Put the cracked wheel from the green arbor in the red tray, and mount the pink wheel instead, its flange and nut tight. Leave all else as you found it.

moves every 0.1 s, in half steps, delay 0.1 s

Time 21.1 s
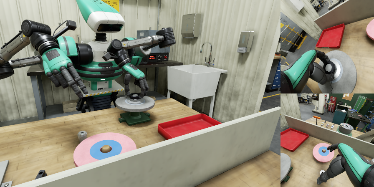C519 R455540377538591519546500411096t515488623i524605624m506606625r490540567l478539559e355533421 L500560424500600500405500533045t517484625i524424625m505424625r490457556l478458551e539500489

Lt500501500i500498500m500498500
Lt500502500i500498500m500498500
Lt500503500i500496500m500496500
Lt499508500i500493500m500493500r500502504l500501504
L498500501t499506500m501494500r500501504l500501503
Lr500502507l501502506
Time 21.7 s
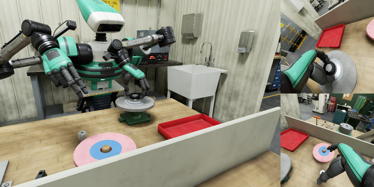C519 R455539377538591519546500411096t515488623i524605624m506606625r490540567l478539559e355533421 L500560425500600500405500533060t516491625i524416625m505416625r490458559l478459553e539500489

Lr500500504l500500503
L496498501t499500500r500500504l500500503e496490501
L489498506r500500502l500500502e491482502
L493498521r500500502e498484507
L501500540e515490519
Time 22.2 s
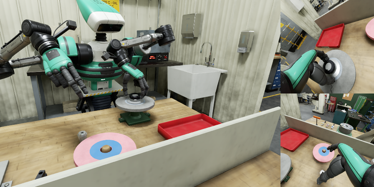C519 R455540377538591519546500411096t515488623i524605624m506606625r490540567l478539559e355533421 L499560426500600500405500533062t515492625i524414625m506415625r490459564l478460558e538497490

L493498549i499502500r500501501l500500501e511488517
L474498551r500501501e493474511
L453498531i499506500e472470494
L439498507i500508501r500500501e457482475
L444498480i501509501l501501501
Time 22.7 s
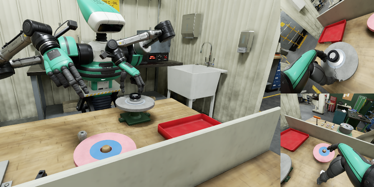C519 R456539378537591519546500411096t515488623i524605624m506606625r490540567l478539559e355533421 L492560436500600500405500531064t515492625i519411625m506415625r490460566l478460559e535492490

L456498456i504509501
L472502438i505502500
L485502438i503497500
L507504441i502496499m502492501
L532506447i500495500m502488502
